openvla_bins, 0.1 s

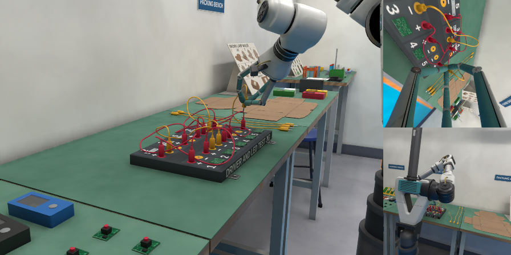R 155 -75 1013, -31 51 81, -9 -86 50, 2, tips 0 -4 197, 9 3 198, -9 3 198. Base. Camera 1102, 1 -97 -25

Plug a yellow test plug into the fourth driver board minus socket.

124 137 127 132 125 120 0 128 128 128 128 128 128 128 128 128 128 128 128
